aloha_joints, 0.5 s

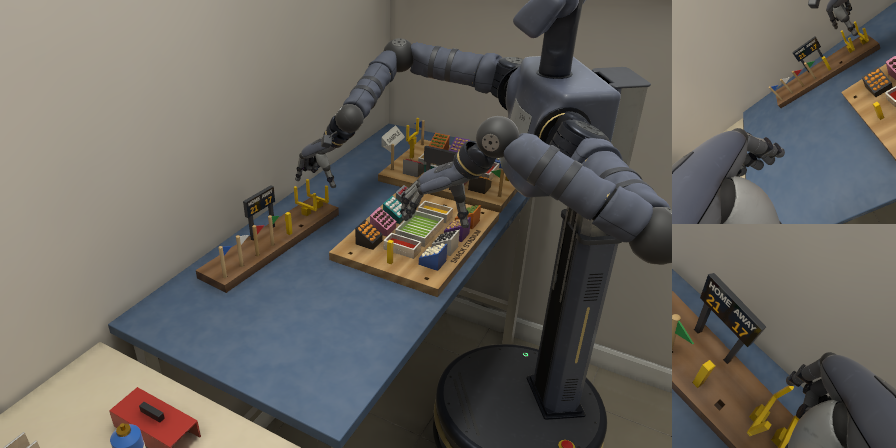R joints 98 33 -109 95 57 -77 99, 620 -172 155, 0 0 -100, 88 -47 0, 67, tips 15 -10 124, 15 101 125, 6 44 74, -10 40 66, -21 39 60. L joints 112 95 -85 130 102 -75 8, 380 330 323, 0 0 -100, -87 50 0, 96, tips 15 9 124, 21 -103 125, 4 -103 125, -12 -104 122, -27 -99 105. Torso joints 750. Base. Camera 622 1395 976, -3 -85 -53, -100 6 -3
[1.949, 1.665, -1.477, 2.272, 1.772, -1.307, 0.136, 1.00, 0.015, 0.009, 0.124, 0.021, -0.103, 0.125, 0.004, -0.103, 0.125, -0.012, -0.104, 0.122, -0.027, -0.099, 0.105, 1.705, 0.570, -1.910, 1.661, 0.993, -1.340, 1.728, 0.69, 0.015, -0.010, 0.124, 0.015, 0.101, 0.125, 0.006, 0.044, 0.074, -0.010, 0.040, 0.066, -0.021, 0.039, 0.060, 0.750, 0.000, 0.000, 0.000]

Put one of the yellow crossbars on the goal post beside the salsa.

[1.949, 1.667, -1.477, 2.272, 1.773, -1.306, 0.134, 1.00, 0.015, 0.010, 0.124, 0.021, -0.103, 0.125, 0.004, -0.103, 0.125, -0.012, -0.103, 0.121, -0.027, -0.102, 0.104, 1.656, 0.529, -1.926, 1.472, 1.016, -1.365, 1.803, 0.69, 0.015, -0.010, 0.124, 0.015, 0.103, 0.124, 0.006, 0.044, 0.074, -0.010, 0.040, 0.066, -0.021, 0.039, 0.060, 0.750, 0.000, 0.000, 0.000]
